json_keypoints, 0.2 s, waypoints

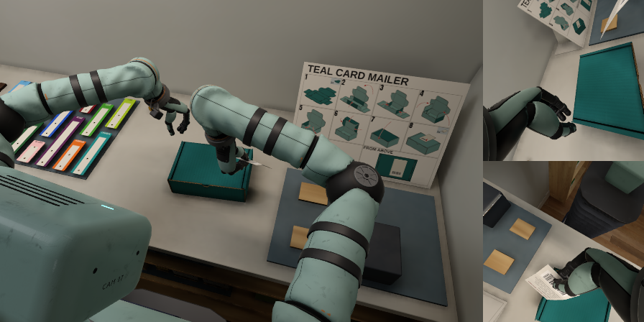R 488 -77 1037, 63 -29 -72, -72 14 -68, 0, tips 13 33 104, 18 41 105, 3 42 105. L 581 145 990, -21 15 -97, -79 56 26, 13, tips 12 -26 105, 18 -52 106, 4 -52 105. Base. Camera 52 -203 1617, 59 18 -79, 26 -96 -2
{"right": {"points": [412.8, -42.4, 1123.8, 495.3, -78.1, 1043.7, 480.9, -75.3, 1030.1], "thumb": [13.1, 33.2, 104.4], "index": [18.0, 40.9, 105.1], "middle": [3.0, 42.1, 105.2]}, "left": {"points": [607.0, 127.2, 1105.5, 568.3, 154.1, 993.9, 594.6, 135.5, 985.3], "thumb": [12.4, -26.3, 104.9], "index": [17.8, -52.3, 105.6], "middle": [3.6, -52.3, 105.3]}, "base": [0.0, 0.0, 0.000]}

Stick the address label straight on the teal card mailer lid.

{"right": {"points": [416.7, -6.7, 1108.5, 508.9, -21.5, 1032.6, 494.9, -22.3, 1018.3], "thumb": [15.0, 47.8, 98.6], "index": [16.9, 33.1, 101.7], "middle": [3.8, 37.4, 103.3]}, "left": {"points": [607.1, 118.3, 1103.5, 569.5, 145.0, 991.5, 595.4, 126.6, 983.2], "thumb": [13.2, -26.4, 104.4], "index": [17.7, -52.1, 105.8], "middle": [3.6, -52.6, 105.3]}, "base": [0.6, -0.5, 0.000]}
